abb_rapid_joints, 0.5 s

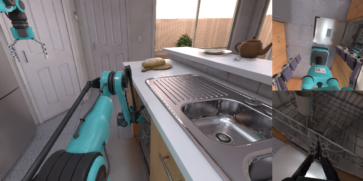R joints 19 75 153 -37 64 60, 652 -534 572, 25 -65 -72, -94 -35 -1, 0. L joints -5 41 63 0 90 25, 656 123 1118, 0 -1 -100, 34 -94 0, 116. Torso joints 14. Camera -170 -276 1240, 90 -18 -40, -21 -98 -3
T_ROB_R: MoveAbsJ [18.9,75.3,153.3,-36.6,63.6,59.9], vmax, fine, tool0;
T_ROB_R: g_MoveTo 0.0;
T_ROB_L: MoveAbsJ [-5.0,41.3,62.7,0.3,89.9,25.0], vmax, fine, tool0;
T_ROB_L: g_MoveTo 116.0;
Set_torso [14.1];

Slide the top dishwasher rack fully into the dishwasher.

T_ROB_R: MoveAbsJ [16.2,74.3,154.8,-38.7,64.9,62.7], vmax, fine, tool0;
T_ROB_R: g_MoveTo 40.0;
T_ROB_L: MoveAbsJ [-4.9,41.3,62.6,0.3,89.9,24.9], vmax, fine, tool0;
